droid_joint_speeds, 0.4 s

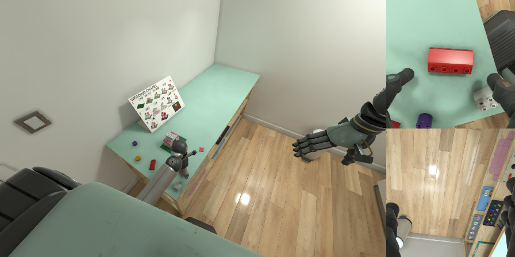R joints -39 134 40 112 -70 27 55, 491 -318 399, 0 0 -100, 0 100 0, 126, tips 0 -75 145, 23 74 147, 0 74 147, -23 74 147. L joints -6 5 -13 109 18 -102 43, 412 199 49, -1 0 -100, -68 -73 1, 91, tips 0 55 145, 23 -100 131, 0 -53 146, -23 -103 129. Torso joints 856. Base. Head 20 49. Camera 127 25 800, 62 22 -75, 34 -94 0

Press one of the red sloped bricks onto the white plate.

[0.00, 0.00, 0.00, 0.00, 0.00, 0.00, 0.00, 0.00, 0.000, 0.000, 0.000, 0.000, 0.000, 0.000, 0.000, 0.000, 0.000, 0.000, 0.000, 0.000, -0.02, -0.01, 0.00, -0.06, 0.01, 0.10, 0.00, 0.35, 0.000, -0.012, 0.000, 0.000, 0.002, 0.002, 0.000, 0.016, 0.001, 0.000, 0.000, 0.000, 0.000, 0.000, 0.000, 0.000, 0.00, 0.00]
